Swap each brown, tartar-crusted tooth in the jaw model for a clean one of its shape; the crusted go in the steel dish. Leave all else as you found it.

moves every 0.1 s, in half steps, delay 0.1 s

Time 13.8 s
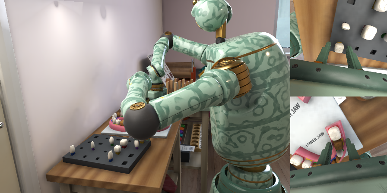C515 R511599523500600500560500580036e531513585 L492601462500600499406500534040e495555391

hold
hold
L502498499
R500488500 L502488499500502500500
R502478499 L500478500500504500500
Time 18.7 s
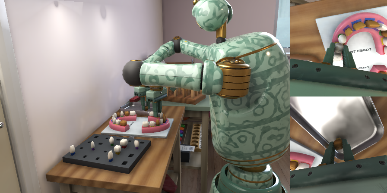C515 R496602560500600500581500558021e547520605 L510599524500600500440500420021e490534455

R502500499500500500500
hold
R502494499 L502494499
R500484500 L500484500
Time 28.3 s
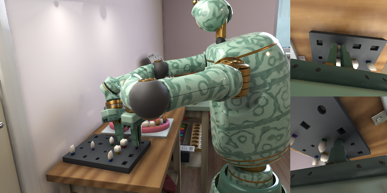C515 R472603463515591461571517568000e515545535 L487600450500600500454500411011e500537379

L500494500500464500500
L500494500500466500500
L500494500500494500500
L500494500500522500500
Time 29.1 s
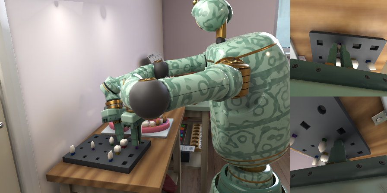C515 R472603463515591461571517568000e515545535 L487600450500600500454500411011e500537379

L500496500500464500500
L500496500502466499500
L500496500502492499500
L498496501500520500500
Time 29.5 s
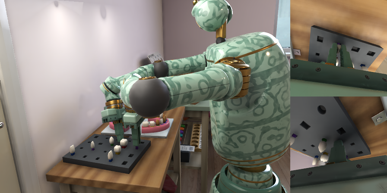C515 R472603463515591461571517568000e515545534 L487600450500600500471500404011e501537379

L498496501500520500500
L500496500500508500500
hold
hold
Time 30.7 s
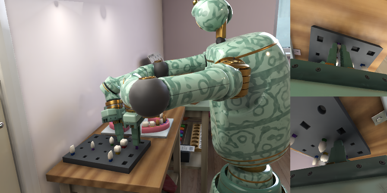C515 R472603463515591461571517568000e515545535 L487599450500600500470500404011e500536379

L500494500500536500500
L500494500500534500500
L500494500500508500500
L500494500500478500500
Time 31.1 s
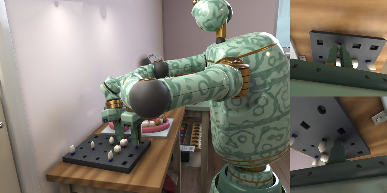C515 R472603463515591461571517568000e515545535 L487599450500600500452500412011e500537379

L500494500500464500500
L498494501500466500500
L498494501500492500500
L500494500500522500500
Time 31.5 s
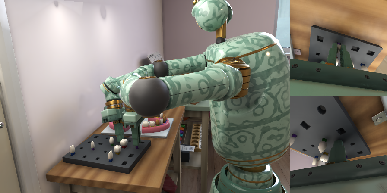C515 R472603463515591461571517568000e515545534 L487599450500600500471500404011e500536379

L500494500500536500500
L500496500500534500500
L500496500500508500500
L500496500500478500500
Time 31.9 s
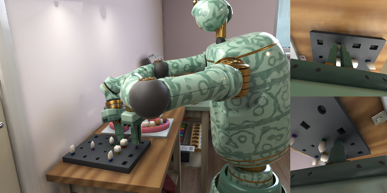C515 R472603463515591461571517568000e515545535 L487599450500600500453500412011e500537379

L500496500500464500500
L500496500500466500500
L498496501502494499500
L498496501502520499500
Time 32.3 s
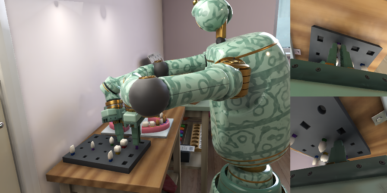C515 R472603463515591461571517568000e515545534 L487599450500600500470500405011e500536379

L500496500500520500500
hold
hold
L500498500
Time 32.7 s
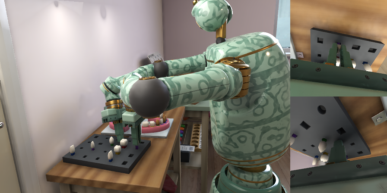C515 R472603463515591461571517568000e515545535 L487599450500600500462500408011e500537379

L500500500500500500511
hold
hold
L498502499
hold
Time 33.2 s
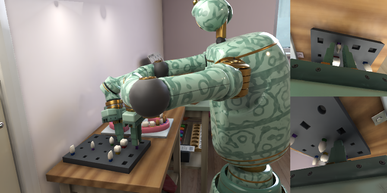C515 R472603463515591461571517568000e515545534 L487599450500600500462500408022e500537379

L500506500
L500508500500500500478
L500506500
hold
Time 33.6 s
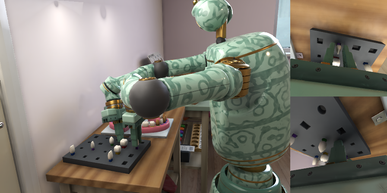C515 R472603463515591461571517568000e515545534 L487600450500600500462500408011e500537379

hold
L500502500500502500500
L500498500500516500500
L500496500500526500500
L499494498499506498500
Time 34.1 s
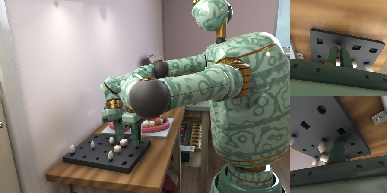C515 R472603463515591461571517568000e515545535 L487600450499600500455500411011e500537379

L498494499500478500500
L498494501500464500500
L498494501500466500500
L498496501500494500500
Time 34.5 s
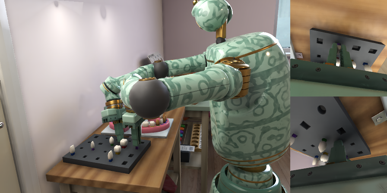C515 R472603463515591461571517568000e515545534 L487599450500600500469500405011e500536379

L500500500500522500500
L500502500500536500500
L500502500500534500500
L499500498500506500500
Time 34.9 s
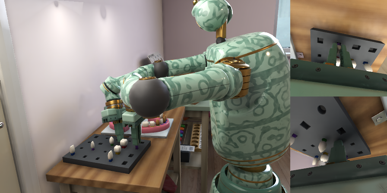C515 R472603463515591461571517568000e515545534 L487599450500600500458500409011e500537379

L499500498500478500500
L498500501500464500500
L498500501500466500500
L500500500500494500500
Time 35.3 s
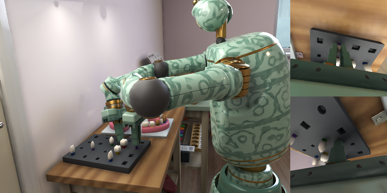C515 R472603463515591461571517568000e515545534 L487599450500600500469500405011e500536379

L500500500500522500500
L500500500500536500500
L498500501500534500500
L498500499500506500500
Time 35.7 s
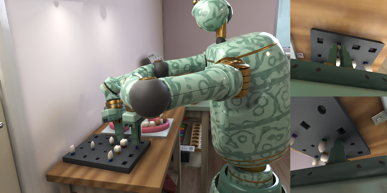C515 R472603463515591461571517568000e515545535 L487599450499600500455500411011e500537379

L499500498499478498500
L500500500500464500500
L498500501500466500500
L498500501500494500500
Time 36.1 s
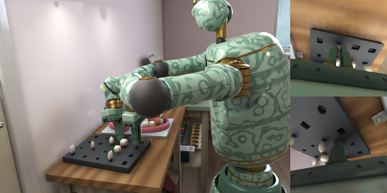C515 R472603463515591461571517568000e515545534 L487599450500600500469500405011e500536379

L500500500502520499500
L500500500502520499500
L500500500500508500500
hold
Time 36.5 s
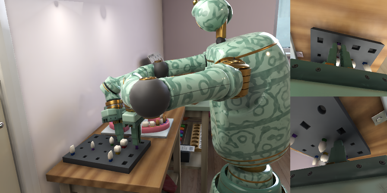C515 R472603463515591461571517568000e515545535 L487599450500600500462500407011e501537379

hold
R500504500 L498482499
R500492500 L498460499
R500474500 L500444500
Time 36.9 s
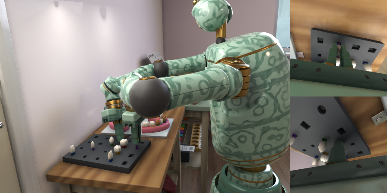C515 R472603463515591462571517568000e515545535 L487596450500600500462500407011e501535379

R502456499e499470504 L502438501
R502448501e499464504 L502458499
R505448503500500500526e498466509
R517458518504506499500
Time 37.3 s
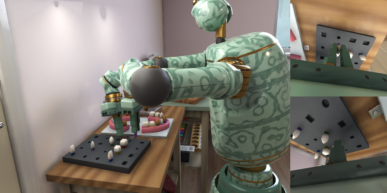C515 R472594463514591462571517568000e515538536 L487586450500600500462500408011e501530379

R535470539510512499500 L500502500500502500500
R553480561515516502500 L502498501500514500500
R569488575517518502500 L502498501500528500500
R575494582519520501500e518444586 L500500500498536501500
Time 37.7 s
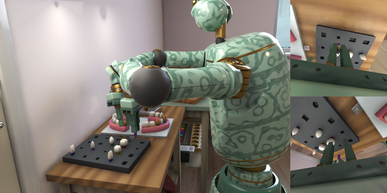C515 R478588470511594467576514563026e515532548 L487586450500600500458500409011e501530379

R575498584518522499500e526438578 L500500500498538501500
R577502583520522499500e530442569 L502500499500540500500
R578504585521520501500 L502500499500540500500
R575506584521520501500 L500500500500538500500
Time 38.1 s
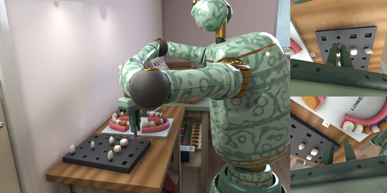C515 R496587490504598480586507551026e522517568 L487586450500600500431500427011e501532379

R575506584518522499500 L500500500500536500500
R572508579518520499500 L500500500501534502500
R566512572518518499500 L500498500501532502500
R551516555515514500500 L502500499500520500500
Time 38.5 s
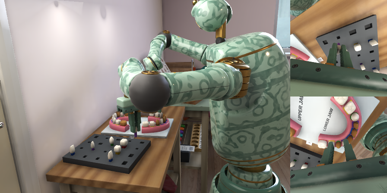C515 R510589506501600491592503539026e527510576 L487586450500600500416500446011e501533379

R535516539511510501500
R520512520
R508504506504502499500
hold
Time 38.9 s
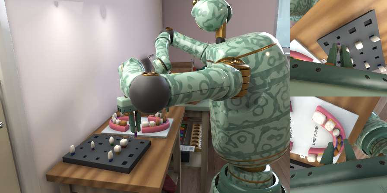C515 R518592514500600499595501532026e531507579 L487586450500600500412500453011e501534379

hold
R500516500
R502534499
R500538500
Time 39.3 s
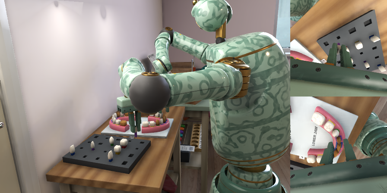C515 R518593514500600500595500531026e530508579 L487586450500600500412500453011e501534379

R500530500
R502516499
hold
hold
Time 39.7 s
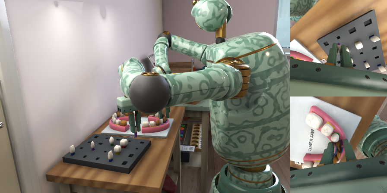C515 R518600514500600500595500531026e528512578 L487586450500600500412500453011e501534379

R500498500500500500474
hold
hold
hold
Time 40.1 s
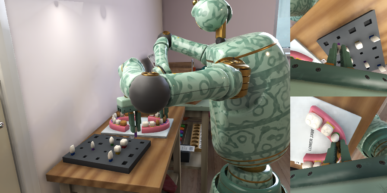C515 R518600514500600500595500531010e528512578 L487586450500600500412500453011e501534379

hold
R502490499
R502478499
R500462500
R500452500
R502442499
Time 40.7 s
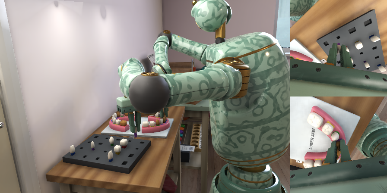C515 R518595514500600500595500531010e530508579 L487586450500600500412500453011e501534379

R501432502 L503498503
R498452517500502500500e527472518 L511488520500502500500
R497478536500504500500e529486532 L521480540500504500500
R495492559500506500500 L531480564498506501500
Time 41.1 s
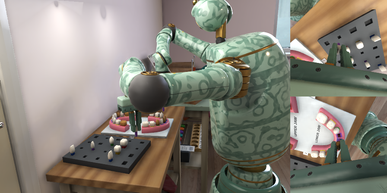C515 R517584517499600500595501530010e536502583 L488585453499600500411500454011e499532382

R490494573500506500500 L537486581500506500500
R490496581500506500500 L541490588500506500500
R490498581502508499500 L543494588502506499500
R491502579502508499500 L543496588502506499500
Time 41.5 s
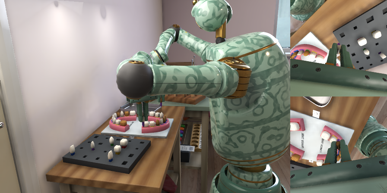C515 R515583530500600499596501527010e543504594 L495582468499600499410499457011e492528396

R489502577500506500500 L543498588502506499500
R489504579500506500500 L543500588500508500500
R490506581502506499500 L543500588502508499500e491496600
R489508579502508499500 L543502588502506499500e496502598
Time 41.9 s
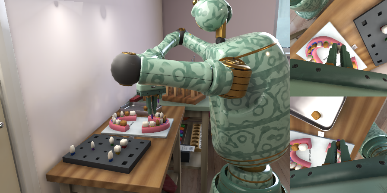C515 R513584550500600499598500521010e556511607 L505582489499600499407499463011e486524423

R489510577502508499500 L541504587502506499500e503504598
R490512573502506501500 L540506583502506499500e509504593
R492514566501506502500 L536510575502506499500e513506583
R494516549 L527512557e512512563
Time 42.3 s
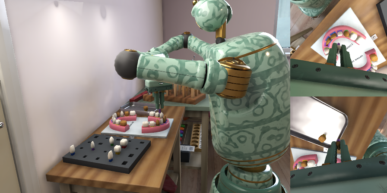C515 R510586567500600500599500516010e565516613 L514583508500600499406499467011e488524443

R496516532502504499500 L518514539502504499500
R498510515502502499500 L509508518
L503504505
hold
